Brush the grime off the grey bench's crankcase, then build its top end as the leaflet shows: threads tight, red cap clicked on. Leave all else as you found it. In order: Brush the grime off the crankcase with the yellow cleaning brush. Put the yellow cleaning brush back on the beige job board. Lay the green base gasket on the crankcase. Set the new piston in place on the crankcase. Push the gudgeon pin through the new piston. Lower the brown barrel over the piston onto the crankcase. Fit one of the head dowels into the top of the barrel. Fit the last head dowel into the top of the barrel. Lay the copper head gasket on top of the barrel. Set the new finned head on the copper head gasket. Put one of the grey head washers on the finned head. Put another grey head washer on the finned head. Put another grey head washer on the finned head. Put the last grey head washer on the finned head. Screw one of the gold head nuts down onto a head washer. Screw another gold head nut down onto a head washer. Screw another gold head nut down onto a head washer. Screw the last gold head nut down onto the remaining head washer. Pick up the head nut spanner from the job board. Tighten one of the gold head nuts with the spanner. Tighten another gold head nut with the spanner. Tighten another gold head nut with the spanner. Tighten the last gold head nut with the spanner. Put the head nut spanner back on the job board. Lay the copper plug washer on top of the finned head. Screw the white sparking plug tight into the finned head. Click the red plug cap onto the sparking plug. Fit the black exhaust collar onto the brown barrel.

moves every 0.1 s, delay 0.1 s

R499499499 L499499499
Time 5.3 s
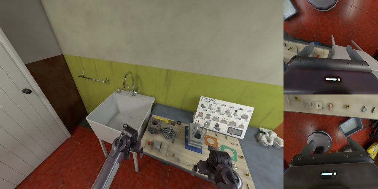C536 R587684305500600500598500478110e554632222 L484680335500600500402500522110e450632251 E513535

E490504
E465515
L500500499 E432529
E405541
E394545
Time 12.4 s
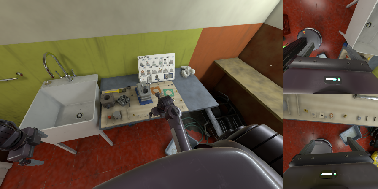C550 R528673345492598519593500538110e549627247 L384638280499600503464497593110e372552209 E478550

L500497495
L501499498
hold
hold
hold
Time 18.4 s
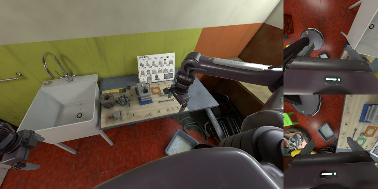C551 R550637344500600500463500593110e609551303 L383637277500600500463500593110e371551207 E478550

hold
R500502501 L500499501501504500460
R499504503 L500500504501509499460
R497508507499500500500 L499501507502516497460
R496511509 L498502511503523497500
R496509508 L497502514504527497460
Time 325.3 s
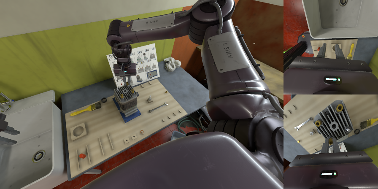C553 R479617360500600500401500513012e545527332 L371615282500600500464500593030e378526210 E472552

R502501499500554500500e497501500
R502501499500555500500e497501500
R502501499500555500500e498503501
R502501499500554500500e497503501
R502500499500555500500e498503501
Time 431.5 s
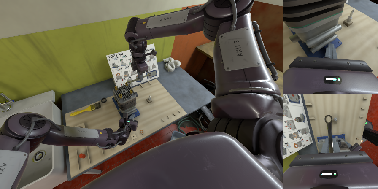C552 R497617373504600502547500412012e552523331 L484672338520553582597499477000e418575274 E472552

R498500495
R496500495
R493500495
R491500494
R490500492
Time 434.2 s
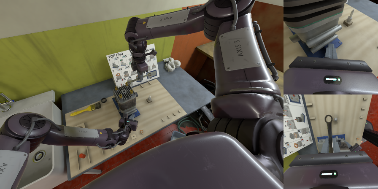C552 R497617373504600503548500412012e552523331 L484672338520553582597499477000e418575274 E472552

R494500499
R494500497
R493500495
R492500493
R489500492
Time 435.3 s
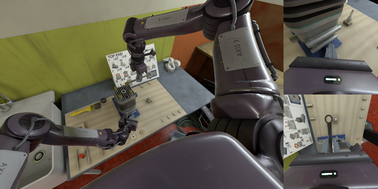C553 R496617372505600504547501412012e551523331 L484672337520553582597499477000e417575273 E472552

R500500502
R502500504
hold
R502500502
hold
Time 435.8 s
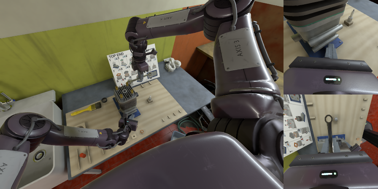C552 R498617374503600502549500413012e553524332 L484672338520553582597499477000e419575274 E472552

hold
hold
hold
R498500502500498500500
R497500504500495500500
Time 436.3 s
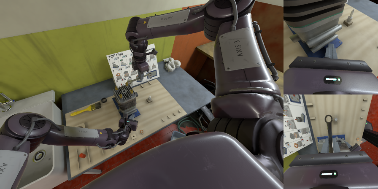C552 R498617374503600502549500413012e553523332 L484672338520553582597499477000e419575274 E472552

R494501506500491500500
R491501508500487500500
R490500510500484500500
R489500511500483500500
R490500510500484500500
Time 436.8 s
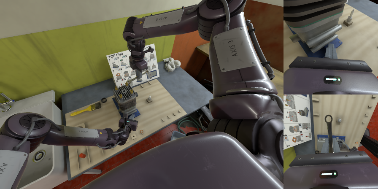C552 R494617378503600503568500426012e546523332 L484672338520553582597499477000e419575274 E472552

R491500508500486500500
R493500506500490500500
R496501504500494500500
R497501501500497500500
R497500499
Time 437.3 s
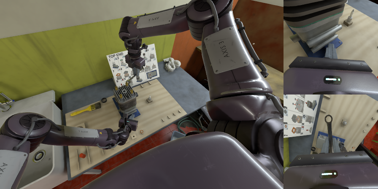C552 R490617382502600503581500441012e542523332 L485672338520553582597499477000e419575274 E472552

R497500497
R499500496
R499500495
R500499496
R500500496
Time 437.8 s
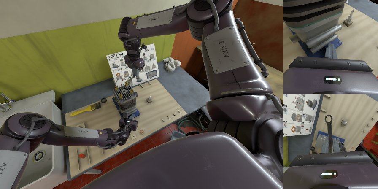C552 R490617380503600504581500441012e542523331 L484672337520553582597499477000e418575274 E472552

R500500496
R498500495
R496500494
R495500491
R494500489
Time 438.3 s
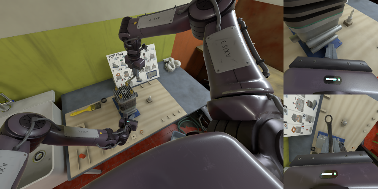C552 R490617380502600505580501441012e543523331 L484672337520553582597499477000e418575273 E472552

hold
hold
hold
R495501494
R497501498
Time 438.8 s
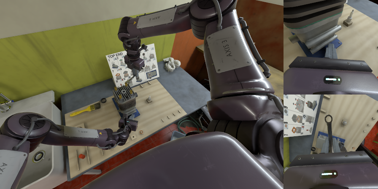C553 R489617379503600506580501440012e542522330 L484672337520553582597499477000e418575273 E472552

R499500501
R500500504
R501500504
R501501503
hold
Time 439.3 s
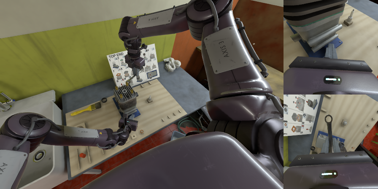C552 R490617381502600504581500442012e542523332 L485672338520553582597499477000e419575274 E472552

L498520494
L498520494
hold
R500500500
R502500499500502500500
R504500497500505500500
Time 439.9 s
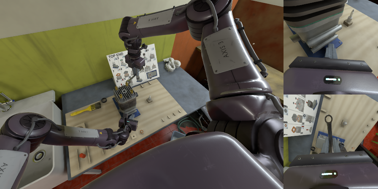C552 R490617382502600504581500441012e542523332 L485672338520553582597499477000e419575274 E472552

R506500495500509500500
R507500494500511500500
R508500494499511500500
R506500495499509500500
R504501497500506500500
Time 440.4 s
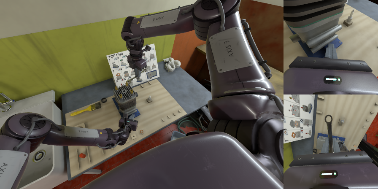C552 R494617379503600503571500429012e546523332 L484672338520553582597499477000e419575274 E472552

R502501499500503500500
hold
R500500500
hold
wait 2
R500500499500502500500
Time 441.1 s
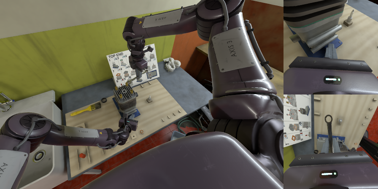C552 R495617378503600503566500425012e548524332 L484672338520553582597499477000e419575274 E472552

R499500498500503500500
R499500498
R499500499
R499500499
R498500499e496497499
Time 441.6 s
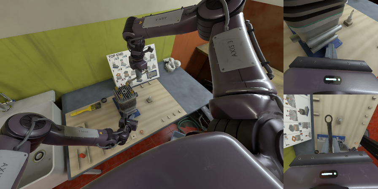C552 R495617377503600503564500423012e548524332 L484672338520553582597499477000e419575274 E472552

hold
R499500500
hold
hold
hold
R498500499
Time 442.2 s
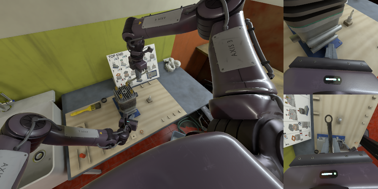C552 R494617377503600502564500423012e548523332 L484673338520553582597499477000e419575274 E472552

R497500497
R496500496
R497500496500501500500
R498500498
R499500500
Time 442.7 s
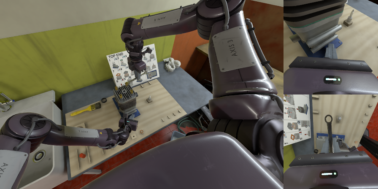C552 R493617375503600503564500423012e547523332 L484673338520553582597499477000e419575274 E472552

hold
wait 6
R502500496500506500500
R505500492500512500500
R506500489500516500500
R507500486499519500500
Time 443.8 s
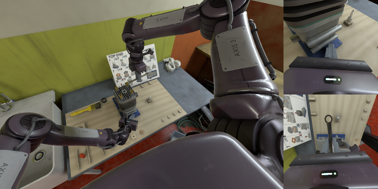C552 R495617372503600503551501414012e551523331 L484673338520553582597499477000e419575274 E472552

R506500483499523500500
R505500480499525500500
R503500479499526500500
R501500477498527500500
R498500477498526500500
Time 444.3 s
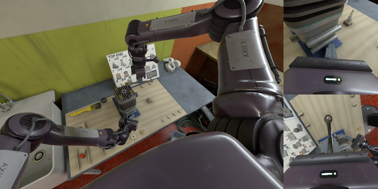C552 R498618362504600502505502400012e558525331 L484672338520553582597499477000e418575274 E472552

R495500478498525500500
R493499479498524500500
R491499481498521501500e499499500
R491500484498518501500e497496499
R490500486498514501500e495495499
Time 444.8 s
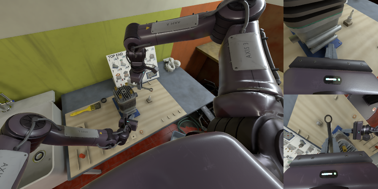C552 R496618353505600500462502407012e559526331 L484673338520553582597499477000e418575274 E472552

R492500491498508501500e497496499
hold
hold
R497500501499497501500
R501501505499496501500
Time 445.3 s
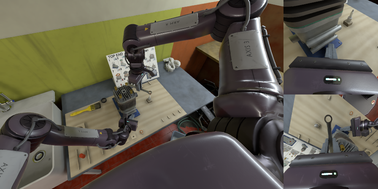C552 R495618352504600499456501410012e558524331 L484673338520553582597499477000e418575274 E472552

R510501505499495501500
R518501505500495501500
R516501508500493500500
R509500512500490500500
R503500514500486500500
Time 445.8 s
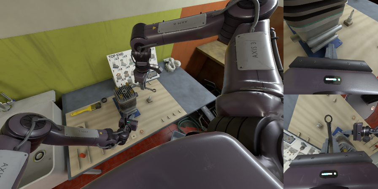C552 R502618356503600499469500405012e564525330 L484673338520553582597499477000e418575274 E472552

R501500515500483500500
R501500516500482499500
R500500516500483499500
R499500516500483500500
R498500516500483501500
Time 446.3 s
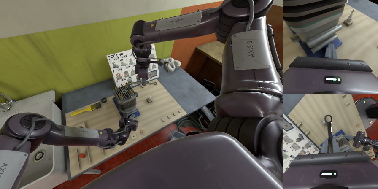C552 R503618364504600500502499400012e561524331 L484673338520553582597499477000e419575274 E472552

R497500515501483500500
R496500515501483500500e487495500
R494500515500483500500e486497501
R494500515500483500500e487502503
R493501514500482500500e489506504
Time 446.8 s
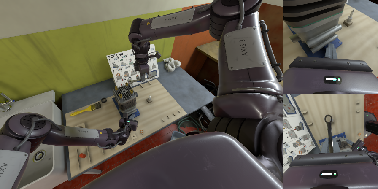C552 R501618372504600501531500405012e556522331 L484673338520553582597499477000e419576274 E472552

R492500514500483500500
R492500512500484500500
R493500511500486500500
R494500506500491500500
R495500501500495500500
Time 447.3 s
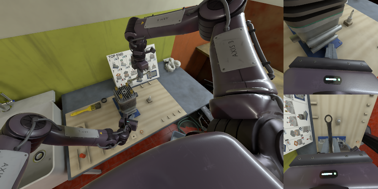C552 R497618378503600502558500418012e549524332 L484673338520553582597499477000e419576274 E472552

hold
hold
hold
hold
R499500499500499500500
R498500497500498500500
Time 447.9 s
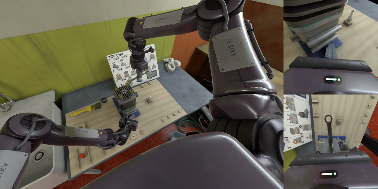C552 R496618378503600502561500420012e548523332 L484673338520553582597499477000e419576274 E472552

R498500497
hold
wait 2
R500500499
R500500498500501500500
hold
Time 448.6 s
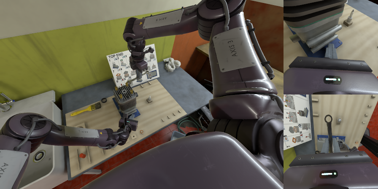C552 R495618377503600502561500421012e549523332 L484673338520553582597499477000e419576274 E472552

R499500499
R499500499
hold
R499501498
hold
R499500498
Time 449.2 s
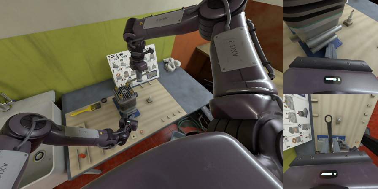C552 R495618376503600503560500420012e549523332 L484673338520553582597499477000e419576274 E472552

hold
hold
R499500499499499500500
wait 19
R498500499
hold
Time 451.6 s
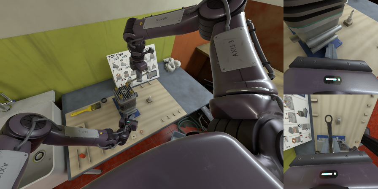C552 R495618376503600503560500420012e549523332 L484673338520553582597499477000e419576274 E472552

hold
hold
R499500499
R497500497
R496500495
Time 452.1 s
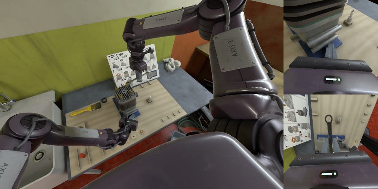C552 R495618375503600502561500421012e549523332 L484673338520553582597499477000e419576274 E472552

R496500495
R498500497
R499500499
hold
hold
R502500496500504500500
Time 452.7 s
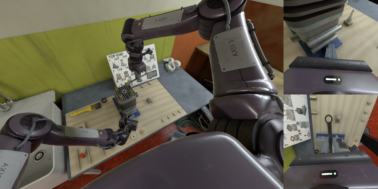C552 R493618373503600502561500420012e549523332 L484673338520553582597499477000e419576274 E472552

R505500492500509500500
R506500489499513500500
R507501485499517500500
R507500480499522500500
R506500477498524500500 L498519492
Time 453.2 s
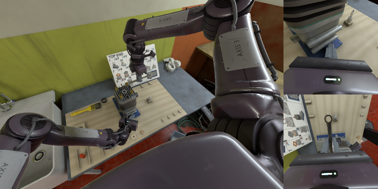C552 R496618369503600503540501408012e555524331 L485673337520553582597499477000e419575273 E472552

R504500476498525500500
R501500474498526500500
R498500474498526500500
R496500475498525500500
R493500476497523501500
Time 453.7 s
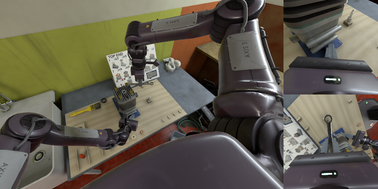C553 R497618360504600502497502400012e559526331 L484673337520553582597499477000e418575273 E472552

R492500478497521501500
R490500480498518501500e499500500
R490500483498514501500e496496499
R491500487498508501500e497498500
Re499501501
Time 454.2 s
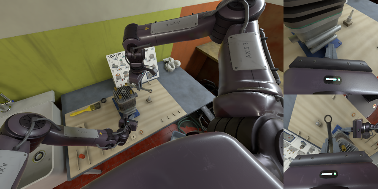C553 R495618352505600500460502408012e558525331 L484673337520553582597499477000e418575273 E472552

hold
hold
hold
R492500492497502502500
R491500490497504502500
R490500489498506502500
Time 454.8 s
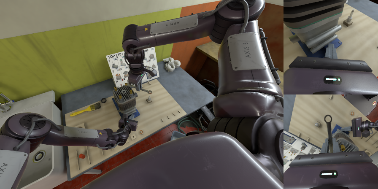C553 R495618351505600500456502410013e558526331 L484673337520553582597499477000e418575273 E472552

R490500489498506502500
R489500490498505502500
R489500490498505502500
R488500490498506502500e496499500
R488500490498506502500e496496499
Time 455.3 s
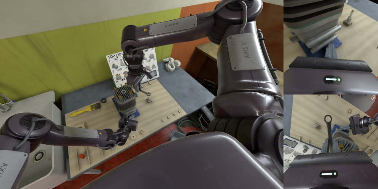C553 R494618349505600500447502415013e557527331 L484673337520553582597499477000e417575273 E472552

R488500490498505502500e496496499
R487500490498505502500e496497499
R487500490498506502500
R487500491498506502500
R486500491498505502500
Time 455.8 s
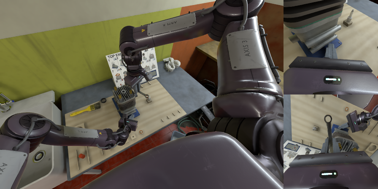C553 R492618347505600499437502422013e555524331 L483672337520553582597499477000e417575273 E472552

R486500491498505502500
R486500492498506502500
R486500492498505503500
R487500493498503503500
hold
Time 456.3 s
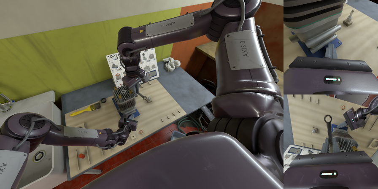C552 R491618346505600499429502429013e554524331 L483673337520553582597499477000e417575273 E472552

R488500495
hold
hold
R493501499499497502500
R498501502499496501500
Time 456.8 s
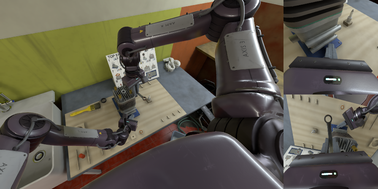C552 R491618346505600498429502430013e554525331 L483673337520553582597499477000e417575274 E472552

R505501502499495501500
R513500501499495502500
R516500501499494501500
R515500504500492501500
R512500510500488500500
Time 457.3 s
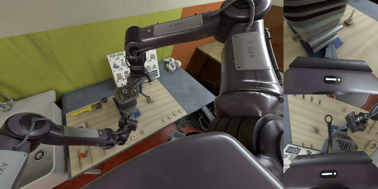C552 R497618346503600497437500423012e564525331 L484673338520553582597499477000e419575274 E472552

R509500514500484500500
R506500515500483500500
R506500515500483500500e498494498 L497520494
R505500515500482500500e497493498
R504500516500482500500e496497500
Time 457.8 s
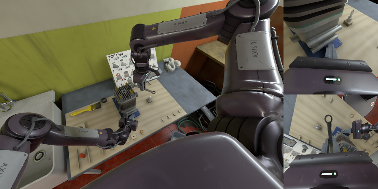C552 R502618354503600498463499407012e564523330 L484673338520553582597499477000e419575274 E472552

R503500517501482500500
R501500517501482500500
R500500516500482500500
R499500516500483500500
R497500516500483500500
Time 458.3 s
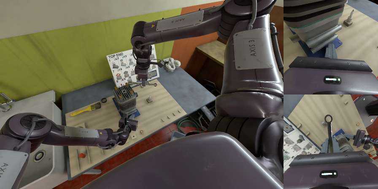C552 R503618362504600500494500400012e562523330 L484673338520553582597499477000e419576274 E472552

R497500516500482500500
R497500515500483500500
R496500513500485500500e492507504
R496500508500490500500
R496501503500495500500
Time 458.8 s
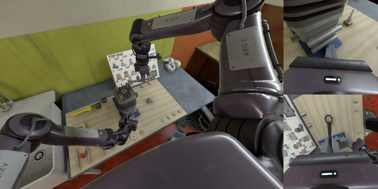C552 R501618370504600501526500403012e557523331 L484673338520553582597499477000e419575274 E472552

hold
R499500500500499500500
hold
hold
hold
R499500498
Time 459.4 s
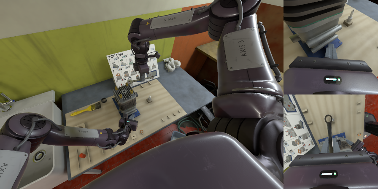C552 R500618371503600501531500405012e556523331 L484673338520553582597499477000e419575274 E472552

R498500496
R499500497
hold
hold
hold
R498500500500499500500
